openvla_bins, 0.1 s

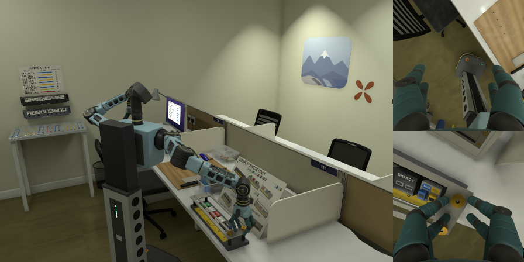R 213 458 1371, 2 96 29, 79 16 -60, 31, tips 19 -24 131, 19 24 131, -19 23 131, -19 -23 131. L -458 -50 2117, 2 96 29, 97 6 -25, 112, tips 19 66 131, 19 -66 131, -19 -66 131, -19 66 131. Base. Camera 1672, -2 -96 -28

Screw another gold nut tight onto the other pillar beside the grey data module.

131 128 128 127 87 116 71 128 128 128 128 128 128 128 128 128 128 128 128 128 128 128 128 128 128 255 128 128 128 128 128 128 128 128 128 128 128 128 128 128 128
